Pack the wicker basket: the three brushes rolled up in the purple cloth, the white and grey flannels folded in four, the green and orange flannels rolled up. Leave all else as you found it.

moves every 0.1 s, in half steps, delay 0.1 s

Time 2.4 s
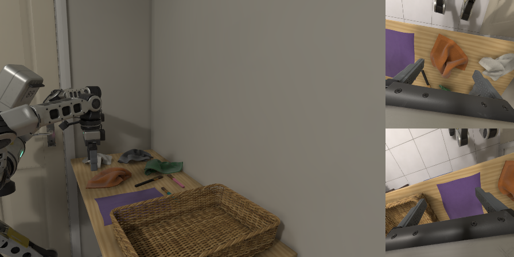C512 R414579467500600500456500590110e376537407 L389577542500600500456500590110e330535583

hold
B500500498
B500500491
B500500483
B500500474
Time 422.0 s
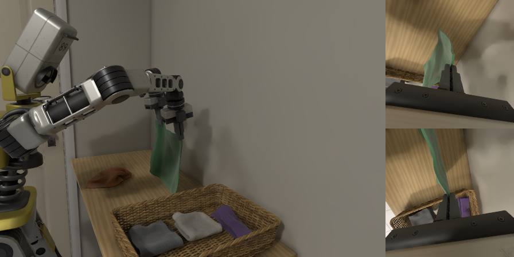C512 R491560494515597519586478545003e449506419 L468555537519598510570479568003e395522561

R513494489492500493500 L511514497509528500500
R513496489492500493500 L510514499509528500500
R512496491492502493500e492488510 L508514498506526501500
R507496495494502494500 L504510500504516500500
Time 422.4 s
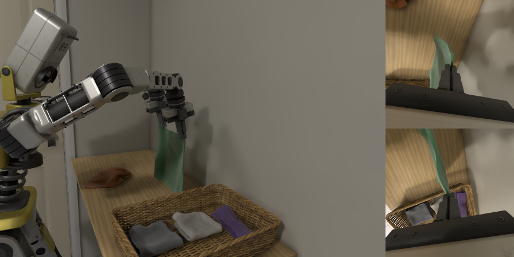C512 R494559491520597513585476546003e448505420 L470558537521597511583476550003e396523561

hold
L500500500500500500500
hold
L500498500
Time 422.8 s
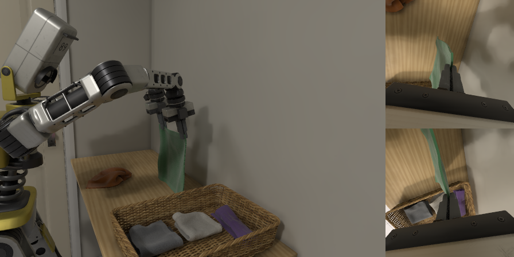C512 R494558491522597511585476546003e448503422 L470559537521597512585476547003e396524561

hold
hold
hold
hold
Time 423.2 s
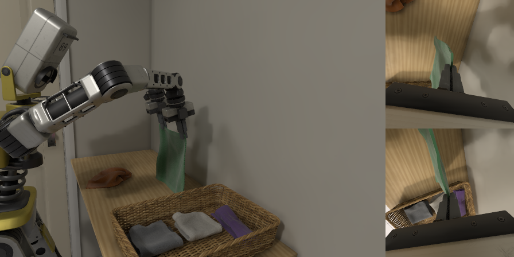C512 R494558491522597511585476546003e448503422 L470559537521597512585476547003e396524561

hold
hold
hold
hold
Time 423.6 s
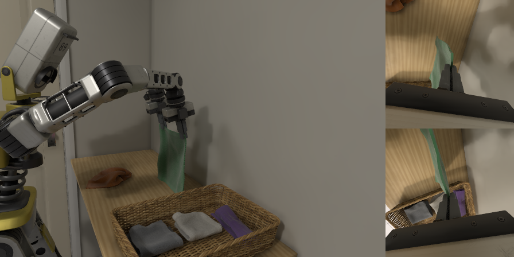C512 R494558491522597511585476546003e448503422 L470559537521597512585476547003e396524561

R498520499500498500500 L498516499e498500504
R496538498 L496532498
R493546496501498503500 L491544495499500502500
R485546494500500504500 L484546491497500505500
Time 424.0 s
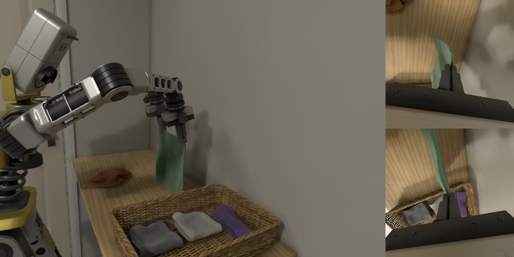C512 R494564491521597511585476547003e448504421 L470563536521597512585476547003e395525562

R473544487498500504500 L475542488497500505500
R464538482498500504500 L466538483498500504500
R461534481498500504500 L461536481498500504500
R461536481497500505500 L461536481497500505500
